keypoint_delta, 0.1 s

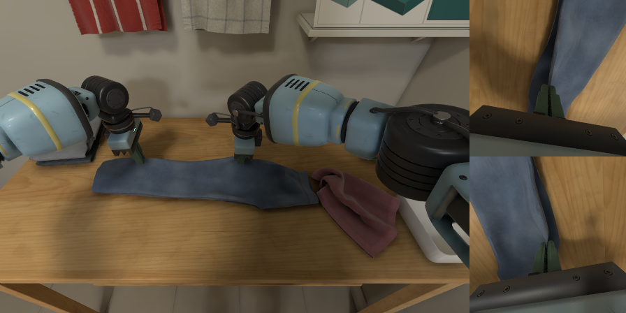R 18 459 452, -6 99 15, 2 -15 99, 3. L -271 453 444, 5 100 4, 7 4 -100, 3. Base. Head 0 45. Camera 521, 0 71 71, 100 0 0

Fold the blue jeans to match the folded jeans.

R500492500500499507500500499 L500490502500499507501499498 B500500500
